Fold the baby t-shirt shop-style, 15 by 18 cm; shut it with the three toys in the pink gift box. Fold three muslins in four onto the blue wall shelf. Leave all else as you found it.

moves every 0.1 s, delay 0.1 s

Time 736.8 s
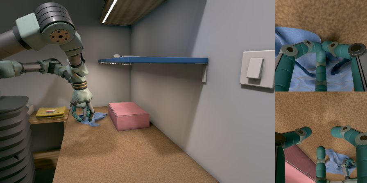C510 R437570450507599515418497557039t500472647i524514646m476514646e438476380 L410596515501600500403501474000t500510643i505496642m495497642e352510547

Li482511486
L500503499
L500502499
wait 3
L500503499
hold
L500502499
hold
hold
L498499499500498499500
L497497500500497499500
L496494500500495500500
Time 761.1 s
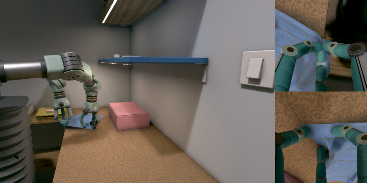C510 R431594488491599507418488557043t500471646i526514646m474515647e432507419 L394592488518597487442499418000t500510643i505496642m495497642e344519551

R502503495t500488504 L503499494
R504503494 L505499491501500499500
R505504492 L507499487501500498500
R506504491 L509499485501500498500
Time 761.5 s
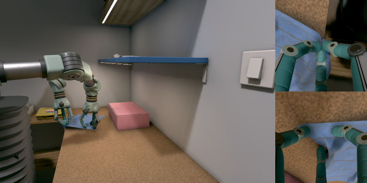C510 R432594487491599507418488557043t500470647i526514646m474515647e433507418 L395592486518597487442500418000t500510643i505496642m495497642e346519550

R507504490 L510499484501500498500
R507504490 L510500484
R507504489t500489502 L509500483501500498500
R507504489 L509500484501499498500
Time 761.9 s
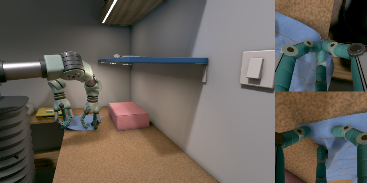C510 R434594485491599507418488557043t500470647i526514646m474515647e434507416 L399592481521597488442502418000t500510643i505496642m495497642e353520547

R508504489 L509499483
R508504489 L510499483501500499500
R508504488t500489502 L509500483501500499500
R509504487 L509500483501499499500
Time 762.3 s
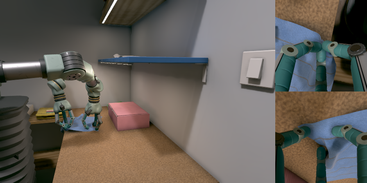C510 R436594482491599507418488557043t500471646i526514646m474515647e435507414 L403592475522597489443504418000t500510643i505496642m495497642e360521543

R509503487t500490502 L509500483501499499500
R509503487 L509500483501499499500
R509503486 L509500484501499499500
R509503485t500491503 L508500483501499499500
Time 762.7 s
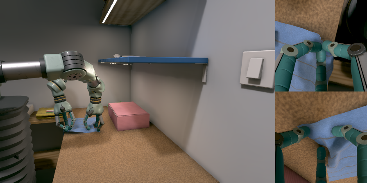C510 R439594479491599507418488557043t500470646i526514646m474515647e437506410 L406593469524597491444506417000t500510643i505496642m495497642e367522538

R509503486 L508500484500498499500
R509503487 L507500485
R508503489t500491503 L506499488500499499500
R505503491 L504499491
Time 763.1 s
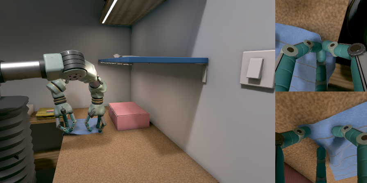C510 R443594475491599507419488557043t500471646i526514646m474515647e439506406 L410593463525596491446507416000t500510643i505496642m495497642e373523532

R503503493 L502499495
hold
hold
hold
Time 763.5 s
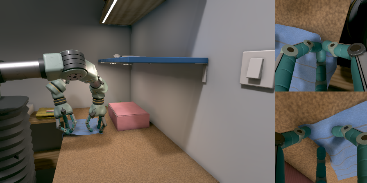C510 R444594473491599507418488557042t500471646i526514646m474515647e440506405 L411593461526596492446507416000t500510643i505496642m495497642e374523531

Rt500491502
hold
hold
hold
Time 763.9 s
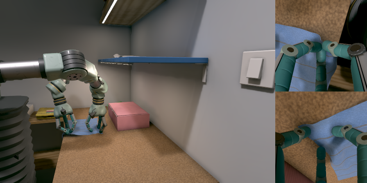C510 R444594473491599507418488557042t500471646i526514646m474515647e440506405 L411593461526596492446507416000t500510643i505496642m495497642e374523531

hold
hold
hold
hold
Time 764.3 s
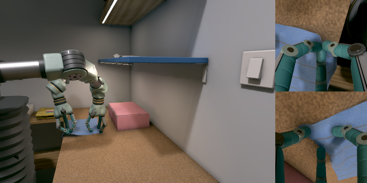C510 R444594473491599507418488557042t500471646i526514646m474515647e440506405 L411593461526596492446507416000t500510643i505496642m495497642e374523531

R500503496499498499500
R499504496498495498500
R499504496498493497500
R499504496498492497500
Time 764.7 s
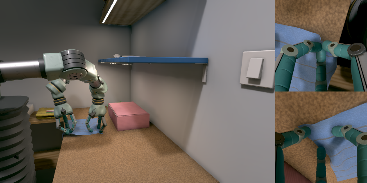C510 R444594473493600505416491553042t500471646i526514646m474515647e439505407 L411593461526596492446507416000t500510643i505496642m495497642e374523531

R499504495498492497500
R499504495498492497500
R499504496497492497500
R499503496497493497500
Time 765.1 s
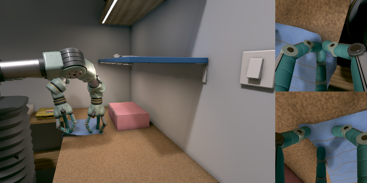C510 R443595472496600503411495546043t500471646i526514646m474515647e438504408 L410593461526596492446507416000t500510643i505496642m495497642e374523531

R499503496498495498500
hold
hold
hold
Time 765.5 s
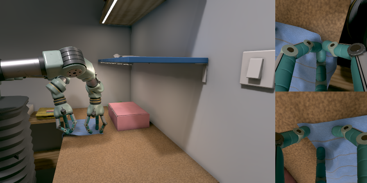C510 R443595472499600500408499539043t500470646i526514646m474514646e437503409 L411593461525596492446507416000t500510643i505496642m495497642e374523531

Rt500493502
hold
R500504497
Rt500494502
hold
Rm501502501
Rt500501500i497499499m504499499
R500503497t500508498i490495497m510495497
Rt500513495i484491493m517491493
R499503498t500513496i486492494
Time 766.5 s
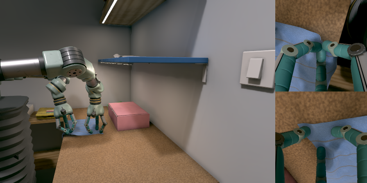C510 R444595472500600500408500539038t500472646i523513645m477513646e437503409 L411593461525596492446507416000t500510643i505496642m495497642e374523531

Rt500511496i489493495m512493495 L499499499
R498501499t500504500i496498500m503498500
R498502499t500500502i502501503m498501503
R499502499t500497503i505503504m495503504
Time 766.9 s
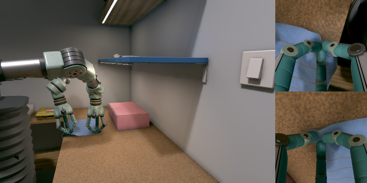C510 R444596471499600500408499539007t500485642i508505640m492505640e437504409 L411593461525596492446507416000t500510643i505496642m495497642e374523531

R499503499t500497503i505503504m495503504
Rt500496503i504502503m496502503
Ri504502502m496502502
Rt500493503i506503503m494504503 L500499500500499500500
Rt500491503i508505503m491505503
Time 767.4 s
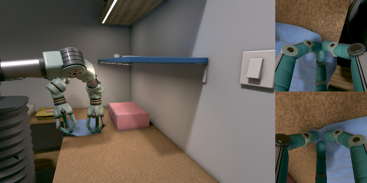C510 R444596471499600500408499539012t500485643i512507643m489507643e437504409 L411593461525596492446507416000t500510643i505496642m495497642e374523531

Rt500490503i509505503m490506503
R499504499t500490504i510506504m490506504
Rt500489505i510506504m490506504
R499503498t500491505i509506504
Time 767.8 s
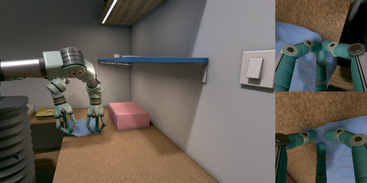C510 R443596472499600500408499539019t500482644i515508644m485509644e437504410 L411593461526596492446507416000t500510643i505496642m495497642e374523531

Rt500490505i509506504m491505504
Rt500497502i500501501m499500501
R500504498t500503499i493496498m507496498
Rt500507497i487493495m512493495
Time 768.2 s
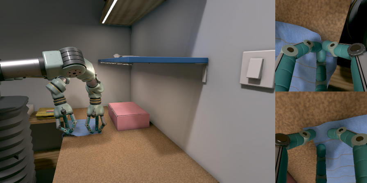C510 R443595472499600500408499539023t500481645i517510645m483510645e437503409 L411593461526596492446507416000t500510643i505496642m495497642e374523531

Ri490494496m510494496
R498502499t500507497i490494495m510494495
R497501499t500504499i496497498m505497498
R497502499t500505499i494497497m506496497
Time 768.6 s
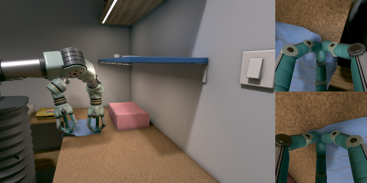C510 R444596472499600500408499539004t500488642i507503642m492504642e437504409 L411593461525596492446507416000t500510643i505496642m495497642e374523531

Ri495498498
Rt500503500m505498498
R499503498t500501500i497500499m503499499
Rt500500501i499501500m501500500
Rt500498502i501502502m499501502
R499504499t500501501i498500500m503499500
Rt500502500i496499499m504498499
Rt500506498i490495495m510495495
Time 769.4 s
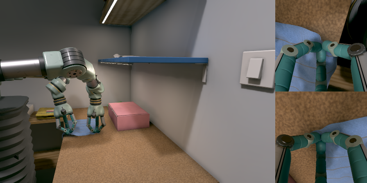C510 R444596472499600500408499539003t500490643i508504643m492505643e437504409 L411593461526596492446507416000t500510643i505496642m495497642e374523531

R498503499i490495494m510494494
Rt500511494i484491489m516491489
Rt500511494
R498503498t500514492i480489486m520489486 L499499499
Rt500515492i480489485m521488485
Rt500515491
R499504498i479489484
Rm521488484
R499503498
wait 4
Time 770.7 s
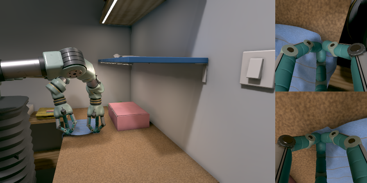C510 R443596472499600500408499539000t500491643i507503643m493504643e437504409 L411593461526596492446507416000t500510643i505496642m495497642e374523531

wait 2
R501501497501500500500 L502498498
R503498495 L504498496
R508494491503500499500 L509498492
R512490488504500498500 L513498488
R517490485505500498500i479489484 L516497485
